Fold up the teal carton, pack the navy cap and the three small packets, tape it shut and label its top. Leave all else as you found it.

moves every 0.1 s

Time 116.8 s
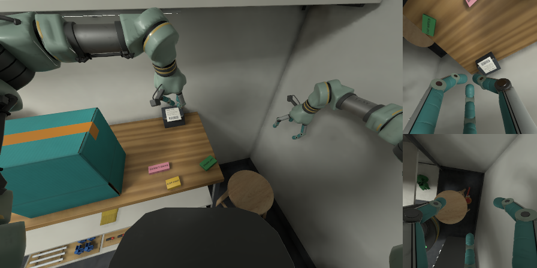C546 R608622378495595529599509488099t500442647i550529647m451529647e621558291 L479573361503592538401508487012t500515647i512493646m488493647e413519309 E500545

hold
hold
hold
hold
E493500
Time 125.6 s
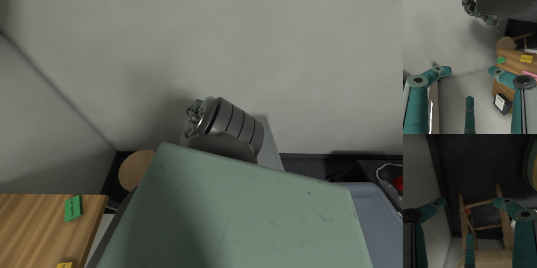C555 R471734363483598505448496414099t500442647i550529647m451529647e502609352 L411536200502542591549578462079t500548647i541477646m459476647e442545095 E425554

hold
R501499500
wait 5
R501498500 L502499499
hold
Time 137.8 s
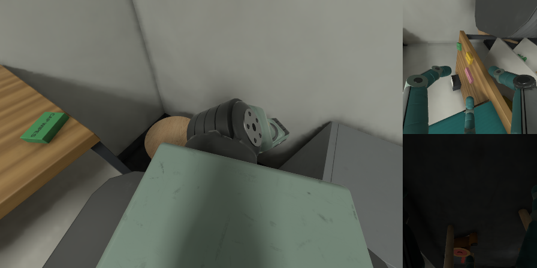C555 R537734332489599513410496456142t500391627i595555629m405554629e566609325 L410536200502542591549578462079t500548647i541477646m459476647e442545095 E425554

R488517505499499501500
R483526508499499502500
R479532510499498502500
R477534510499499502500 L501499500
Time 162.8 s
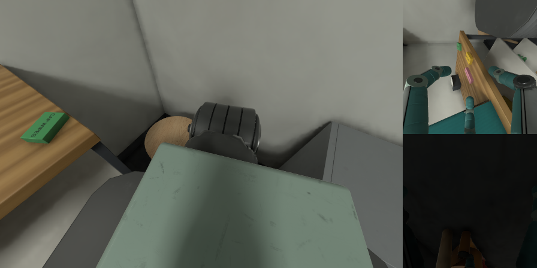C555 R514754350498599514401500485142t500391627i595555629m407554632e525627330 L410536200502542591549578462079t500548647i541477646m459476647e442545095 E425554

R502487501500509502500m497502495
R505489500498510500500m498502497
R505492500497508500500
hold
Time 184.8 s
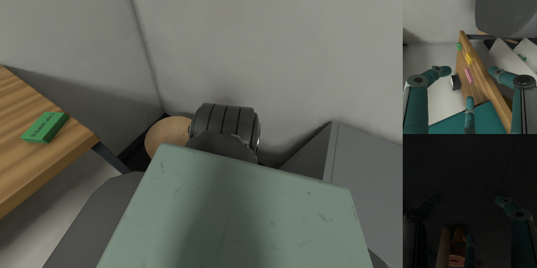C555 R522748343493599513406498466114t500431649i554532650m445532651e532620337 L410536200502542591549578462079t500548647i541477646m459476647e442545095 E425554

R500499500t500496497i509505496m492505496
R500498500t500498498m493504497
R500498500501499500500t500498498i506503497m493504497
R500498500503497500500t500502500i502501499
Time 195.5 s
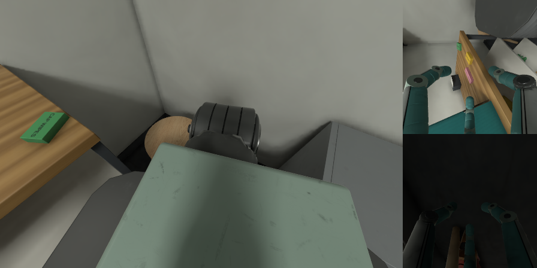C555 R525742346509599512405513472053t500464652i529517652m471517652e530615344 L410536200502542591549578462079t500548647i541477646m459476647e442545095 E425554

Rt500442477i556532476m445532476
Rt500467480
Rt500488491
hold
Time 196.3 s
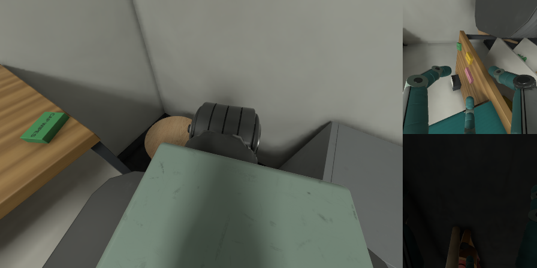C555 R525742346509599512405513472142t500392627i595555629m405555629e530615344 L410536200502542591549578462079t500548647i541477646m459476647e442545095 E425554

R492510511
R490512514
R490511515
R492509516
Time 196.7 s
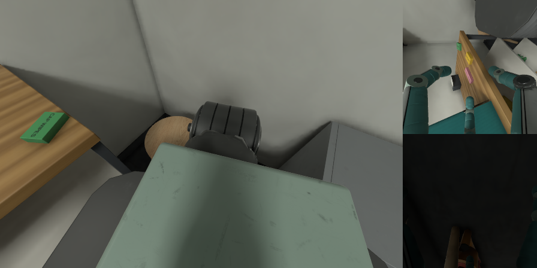C555 R522746350509599512405513472142t500392627i595555629m405555629e525618342 L410536200502542591549578462079t500548647i541477646m459476647e442545095 E425554

R494507515
R495505516
R495503514
hold
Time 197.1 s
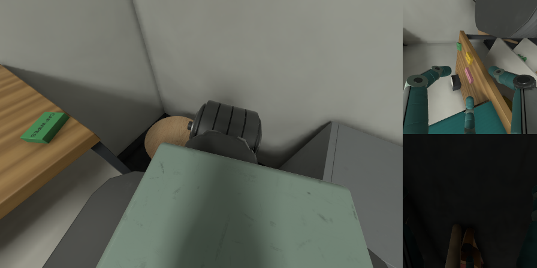C555 R521748354509599512405513472142t500392627i595555629m405555629e520620340 L410536200502542591549578462079t500548647i541477646m459476647e442545095 E425554

hold
hold
hold
hold
R500500500
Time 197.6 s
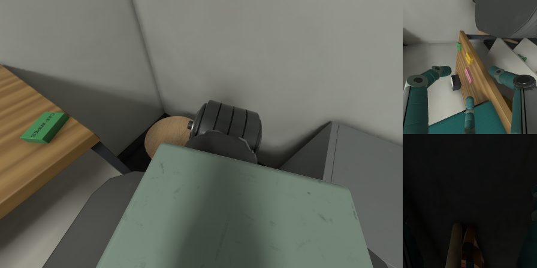C555 R520748356509599512405513472142t500392627i595555629m405555629e519621340 L410536200502542591549578462079t500548647i541477646m459476647e442545095 E425554

R499501499500502501500
R497503498499503503500
R496503498499505504500
R496504497499505505500
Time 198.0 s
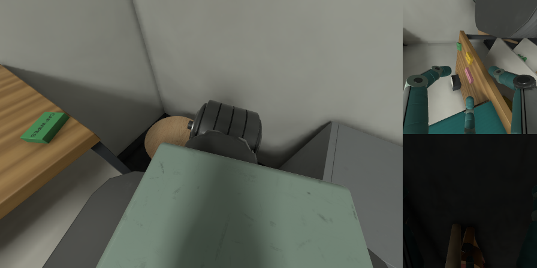C555 R519749355508599512404510474142t500392627i595555629m405555629e518621339 L410536200502542591549578462079t500548647i541477646m459476647e442545095 E425554

R496504497499505505500
R496505497500505505500
R496505497500506505500
R497505497500505504500
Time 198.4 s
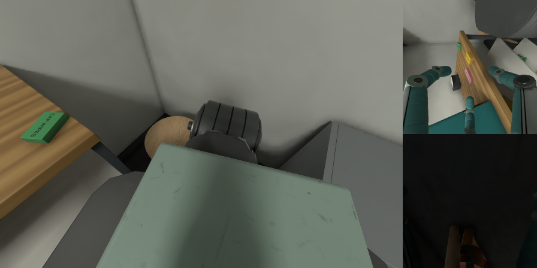C555 R518751354503599511402505480142t500392627i595555629m405555629e519623337 L410536200502542591549578462079t500548647i541477646m459476647e442545095 E425554

R498506497
R500506498
R500506499
R501506500
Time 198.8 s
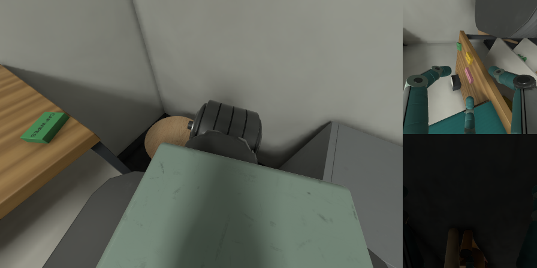C555 R518753353501599510402503482142t500392627i595555629m405555629e517626334 L410536200502542591549578462079t500548647i541477646m459476647e442545095 E425554

R500507501
R502507503
R501506503
R497505501e497516470
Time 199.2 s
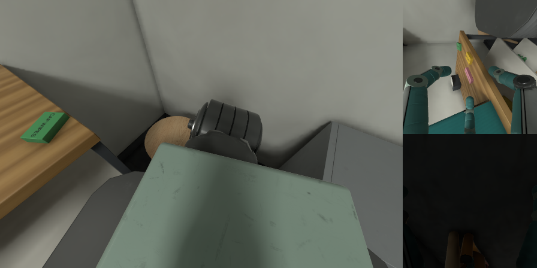C555 R519756354501599511402503482142t500392627i595555629m404556628e513630327 L410536200502542591549578462079t500548647i541477646m459476647e442545095 E425554

R497503498
R499502496m500498501
R502500496
R504500496m500499500
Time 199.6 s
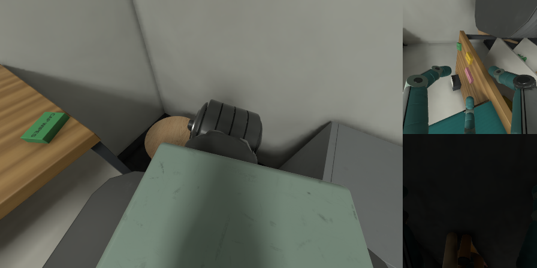C555 R518757353501599511402503482142t500392627i595555629m404555628e513632322 L410536200502542591549578462079t500548647i541477646m459476647e442545095 E425554

R504500497m501500500
R504500497
R505500497
R504499497
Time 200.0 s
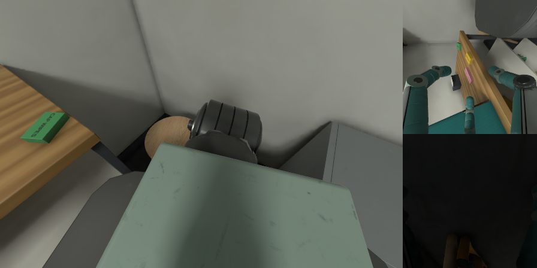C555 R519757352501599511402503482142t500392627i595555629m406555630e513632323 L410537200502542591549578462079t500548647i541477646m459476647e442545095 E425554

R503499498m498501498
Rm497500498
Rm496500498
hold
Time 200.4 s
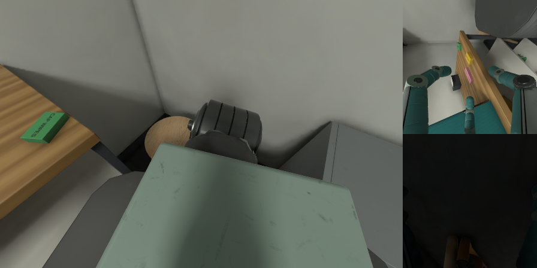C555 R520757352501599511402503482142t500392627i595555629m403557627e514632323 L410537200502542591549578462079t500548647i541477646m459476647e442545095 E425554

Rm498498500
Rm500497501
Rm502497502
Rm503497503
Rm502497502
R501499499499501500500m501498501
Re505499501
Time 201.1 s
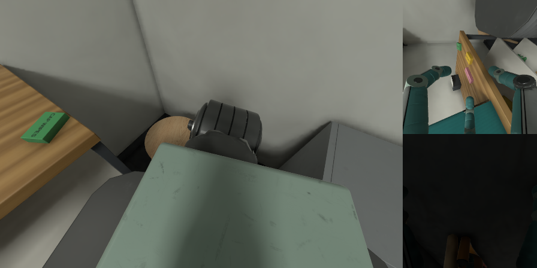C555 R519757352501599511402503482142t500392627i595555629m406555629e514632324 L410537200502542591549578462079t500548647i541477646m459476647e442545095 E425554

hold
Rm498499499
hold
Rm497499498
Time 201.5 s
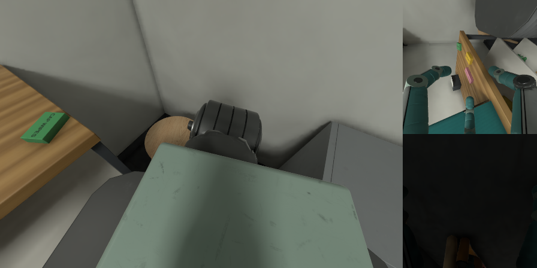C555 R520757351501599510402503482142t500392627i595555629m406555630e515632323 L410537200502542591549578462079t500548647i541477646m459476647e442545095 E425554

Rm497499498
Re505499501
R502498503m496499498
R502498505m496499497
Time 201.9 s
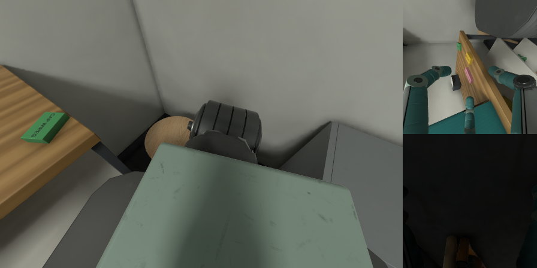C555 R520757351501599510402503482142t500392627i595555629m405555629e516632323 L410537200502542591549578462079t500548647i541477646m459476647e442545095 E425554

R503498506m496499498
R503498506
R503498503499502501500
R503498503m501497502
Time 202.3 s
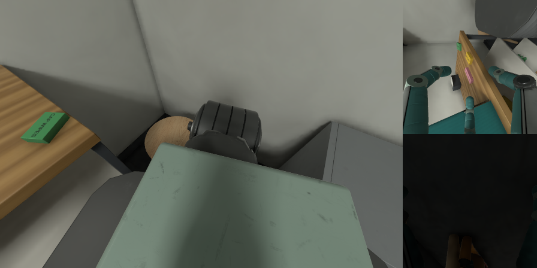C555 R520757353501599511402502482142t500392627i595555629m400557624e516633321 L410537200502542591549578462079t500548647i541477646m459476647e442545095 E425554

Rm503496504
R504499500m504496504
R505500498m503496504
R506500497m502496503
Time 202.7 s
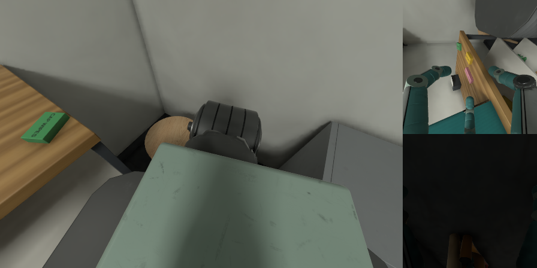C555 R520756354500599511402502482142t500392627i595555629m404556628e516633320 L410537200502542591549578462079t500548647i541477646m459476647e442545095 E425554

R506500496
R506500496m502495503e504498504
R507500495e505496508
Re506496509
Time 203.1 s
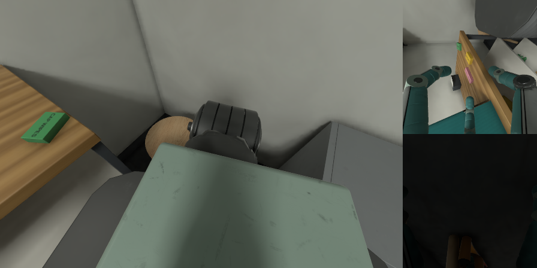C555 R521757353500599511402502482142t500392627i595555629m405556628e517633320 L410537200502542591549578462079t500548647i541477646m459476647e442545095 E425554

R507500496m501495502
R500499500500500500500
R500499501499501500500m500494502
hold
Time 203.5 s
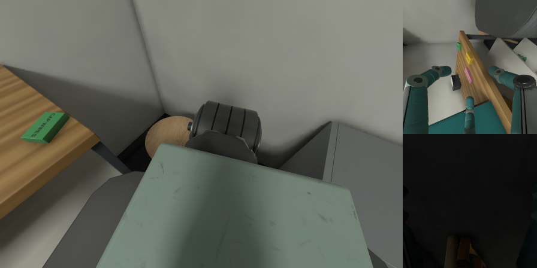C555 R521757352500599511402502480142t500392627i595555629m408555630e518632322 L410537200502542591549578462079t500548647i541477646m459476647e442545095 E425554

R501498503m497495500
Rm496495499
Rm496495499
R503498502499503500500m496496499
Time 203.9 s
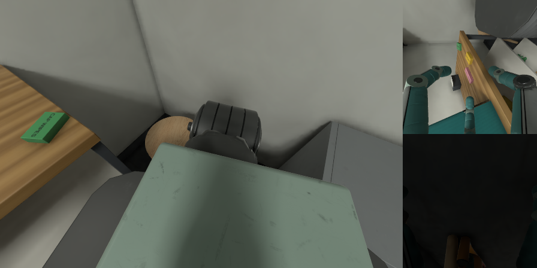C555 R520757352500599511402502480142t500392627i595555629m406554630e517633321 L410537200502542591549578462079t500548647i541477646m459476647e442545095 E425554

R501498499499505500500m496496499
R498498493500506500500
R498498488501506500500
R500498485501506501500m500497501
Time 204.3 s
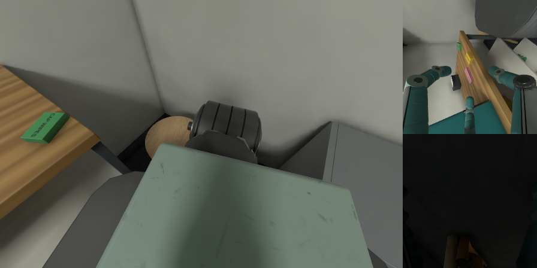C555 R520757350500599512401502485142t500392627i595555629m402553628e518631325 L410536200502542591549578462079t500548647i541477646m459476647e442545095 E425554

R503499483501506501500
R504500483501506501500
R506499486500506501500m501499501
R509498490499505500500m501500501
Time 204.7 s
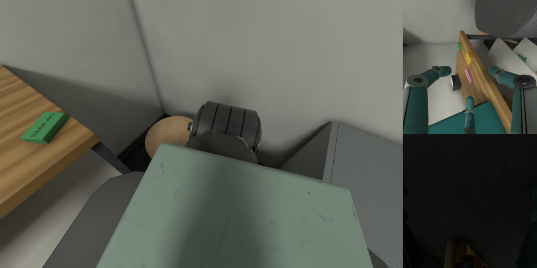C555 R521757345500599513400501490142t500392627i595555629m404553629e520629328 L410536200502542591549578462079t500548647i541477646m459476647e442545095 E425554

R512497493499505499500m501500500
R514497495499504498500m500500499
R515497499498503498500
R515497504498502498500
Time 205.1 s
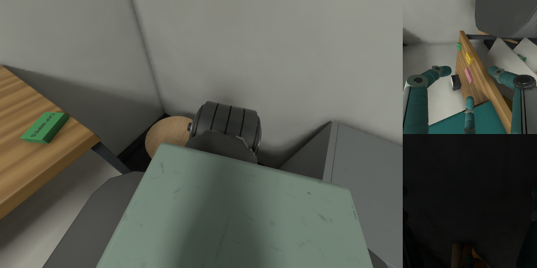C555 R525756344502599511400503494142t500392627i595555629m408552631e522628329 L410536200502542591549578462079t500548647i541477646m459476647e442545095 E425554

R514497506498501498500m496502497
R513498508498501498500m497503497
R511498510
R507499512m499502499
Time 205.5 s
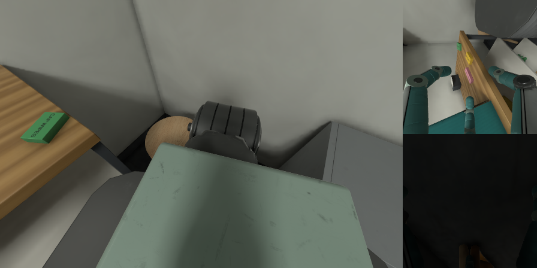C555 R529756346504599509400505495142t500392627i595555629m406554630e522628329 L410536200502542591549578462079t500548647i541477646m459476647e442545095 E425554

R504499510
hold
hold
hold
hold
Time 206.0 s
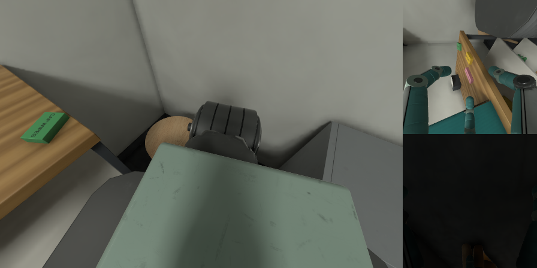C555 R530756348504599509400505495142t500392627i595555629m406555630e522629328 L410536200502542591549578462079t500548647i541477646m459476647e442545095 E425554

Rm498500498
R499500500500499500500
R497500501500498500500
R496500501500497500500m498501498
R495501501500497500500m498502497
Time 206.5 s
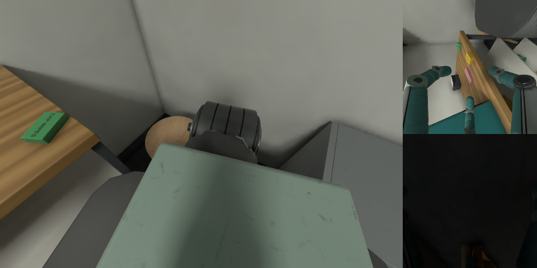C555 R529756348504599509400505493142t500392627i595555629m406553630e522629327 L410536200502542591549578462079t500548647i541477646m459476647e442545095 E425554

R494500501
R493500502m496503496
R493499502m495504495
R494499502
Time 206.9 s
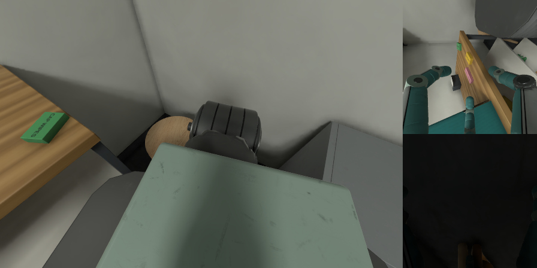C555 R528756348504599509400505492142t500392627i595555629m406554630e520629327 L410536200502542591549578462079t500548647i541477646m459476647e442545095 E425554

R494499502m495503495
R495500501501500501500
R495501500501500502500
R495501499
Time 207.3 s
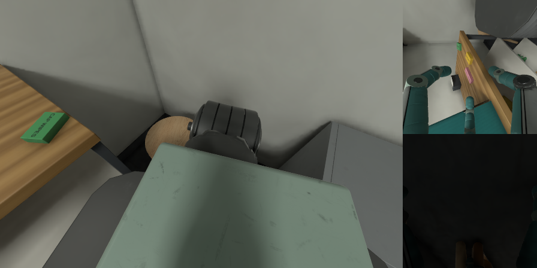C555 R525756349503599510400504491142t500392627i595555629m403557627e520630327 L410536200502542591549578462079t500548647i541477646m459476647e442545095 E425554

R495501499501500502500m498500498
R495501498502500502500
R495502497m501500500
R495502497501500502500
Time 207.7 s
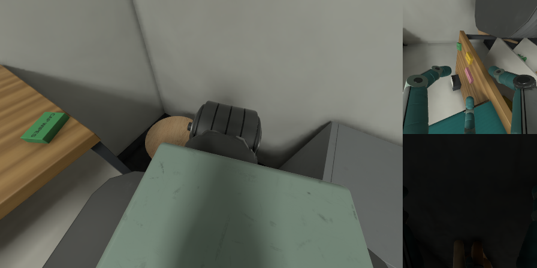C555 R524757349502599512400503491142t500392627i595555629m404555628e520630326 L410536200502542591549578462079t500548647i541477646m459476647e442545095 E425554

R495501496501499502500
R495501496501499503500
R495501496m497502497
R494501496500500503500
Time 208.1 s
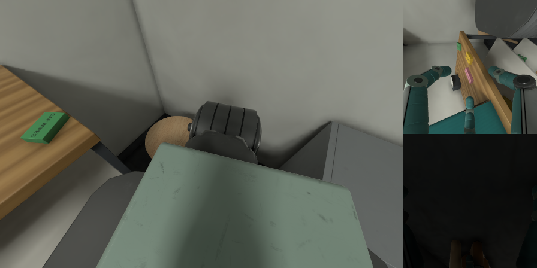C555 R522757348499599512400500491142t500392627i595555629m406554630e521631325 L410536200502542591549578462079t500548647i541477646m459476647e442545095 E425554

R494501496m497503497
R495501496501500502500
R495501496501499502500m499502498
R495501495501499503500
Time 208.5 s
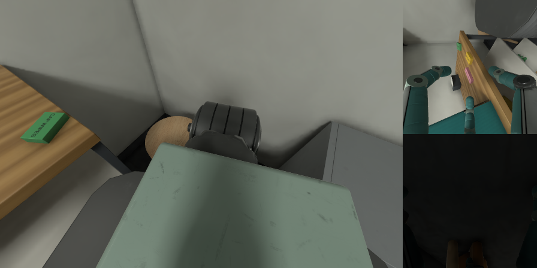C555 R520758347497599513400498491142t500392627i595555629m402556627e522631324 L410536200502542591549578462079t500548647i541477646m459476647e442545095 E425554

R494501495m501500500
R494501495500499502500m500501499
R495501496500499502500
R495501496500498502500
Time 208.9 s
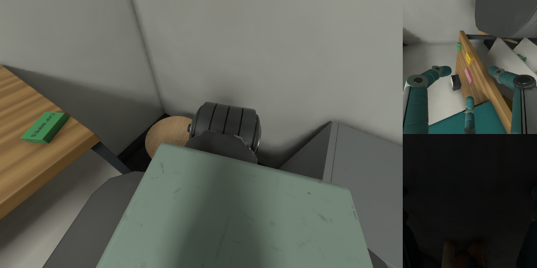C555 R518758345494599513401496490142t500392627i595555629m406554629e522632322 L410536200502542591549578462079t500548647i541477646m459476647e442545095 E425554

R495501496501498502500
R494500496501498502500
R494500496501499502500m497503497
R494500496500499503500
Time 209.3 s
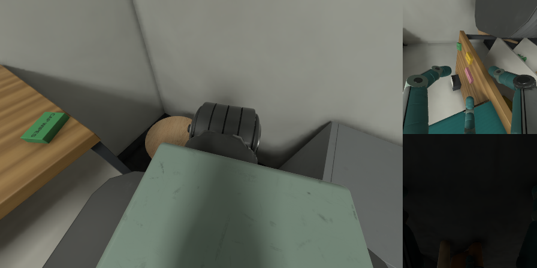C555 R517759344492599514401494489142t500392627i595555629m405555629e523632321 L410536200502542591549578462079t500548647i541477646m459476647e442545095 E425554

R495501495m498502497
R495501495500498502500
Rm500501500
hold
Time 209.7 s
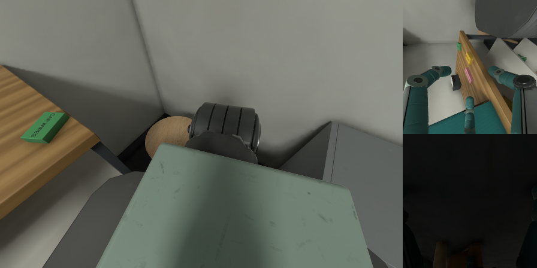C555 R515759342490599514401492487142t500392627i595555629m404556628e524633319 L410536200502542591549578462079t500548647i541477646m459476647e442545095 E425554

hold
hold
R504497499501500501500m501499501
R507494499502500502500m502498502
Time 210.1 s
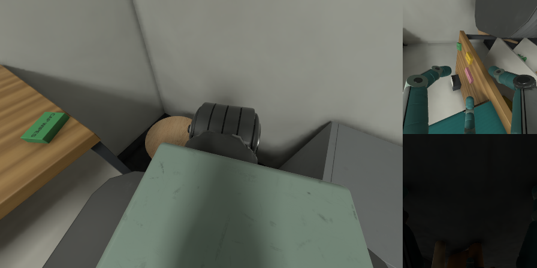C555 R515759342490598514401491487142t500392627i595555629m403557627e524633319 L410537200502542591549578462079t500548647i541477646m459476647e442545095 E425554

R508487501505498503500
R504482504508496504500
R496484508509495504500e530491502
R489491512508495503500e513498495
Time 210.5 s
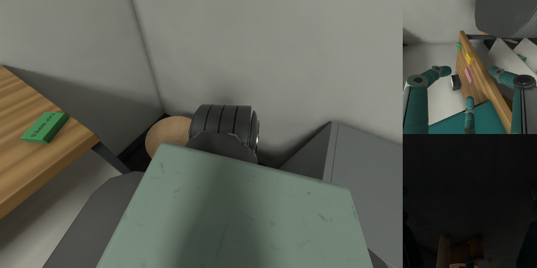C555 R517755343486597520402489483142t500392627i595555629m405555629e534629322 L410536200502542591549578462079t500548647i541477646m459476647e442545095 E425554

R485498514506495502500
R484502514505495502500
R484503515505495502500
R485504513504495502500
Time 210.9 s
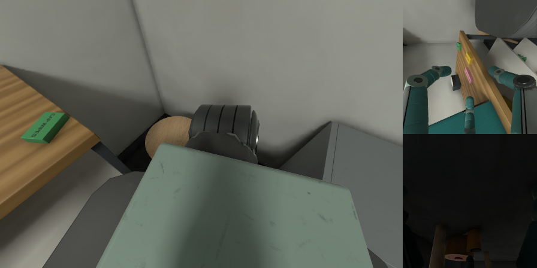C555 R512755348483595525403488477142t500392627i595555629m405555629e532631319 L410537200502542591549578462079t500548647i541477646m459476647e442545095 E425554

R489503510503496501500
R492502507502497501500
R495501506502497500500
R496500504
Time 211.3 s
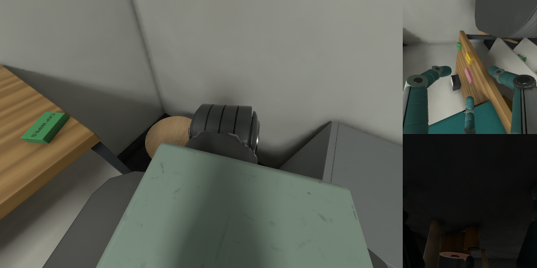C555 R508756351481594527404488473142t500392627i595555629m405555629e528634315 L410537200502542591549578462079t500548647i541477646m459476647e442545095 E425554

R496500505501498501500
R497500504501498501500
hold
hold
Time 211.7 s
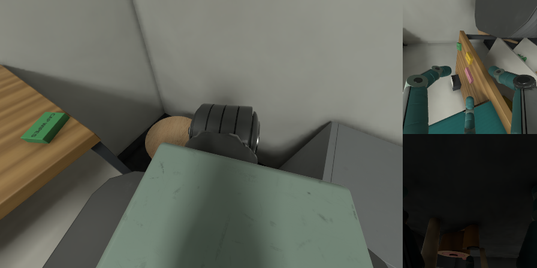C555 R507756352479594528405488471142t500392627i595555629m405555629e526635314 L410537200502542591549578462079t500548647i541477646m459476647e442545095 E425554

hold
hold
hold
R499500499
R499501499498500498500
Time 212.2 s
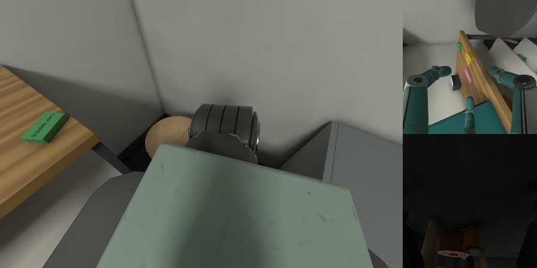C555 R507756352479594528405488470142t500392627i595555629m405555629e525635313 L410537200502542591549578462079t500548647i541477646m459476647e442545095 E425554

R499502498495500496500
R501503499494500494500
R503504499493501492500
R505504500492501491500
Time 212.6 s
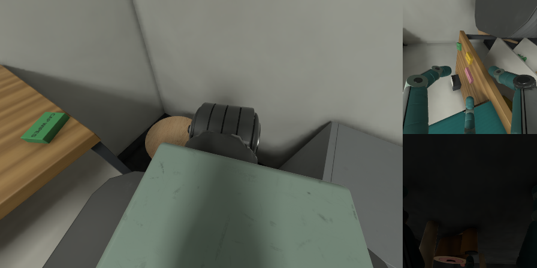C555 R507757351483596523405490471142t500392627i595555629m405555629e521634317 L410537200502542591549578462079t500548647i541477646m459476647e442545095 E425554

R504502502494501493500
R505501502496501495500
R505500500497501497500
R506500498
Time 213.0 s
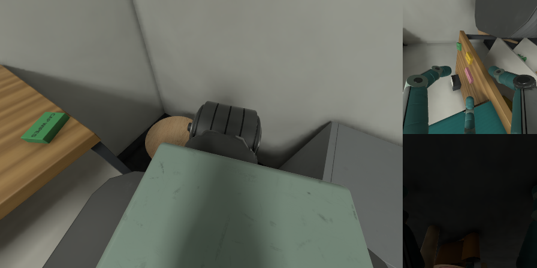C555 R509759351490598517404495473142t500392627i595555629m404556628e514635317 L410537200502542591549578462079t500548647i541477646m459476647e442545095 E425554

R506500497498501499500
R507500497499501499500e502500500
R507500496499501499500e502500500
R507500497499501498500m502498502e501501499
